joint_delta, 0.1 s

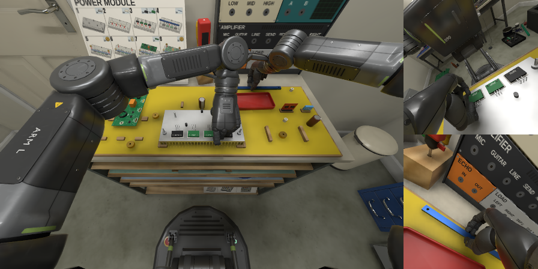R joints 118 39 -113 84 74 -53 54, 674 -219 27, 0 0 -100, 100 0 0, 9, tips 15 35 124, 23 58 125, 6 59 124, -10 40 61, -21 40 54. L joints 105 2 -90 73 128 -104 -100, 412 -43 42, 0 7 -100, 100 4 0, 9, tips 17 -31 106, 18 -63 108, 7 -45 63, -10 -43 56, -22 -42 51. Torso joints 149. Base. Head 0 45. Camera 181 -1 410, 54 0 -84, 0 -100 0

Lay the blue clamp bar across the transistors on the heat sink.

R506502504500506494494491t502514495i499493497m499493497r500500498l500500498 L499499499499500500499491t499496498i502507496m500500500r500500500l500500500 B500500500
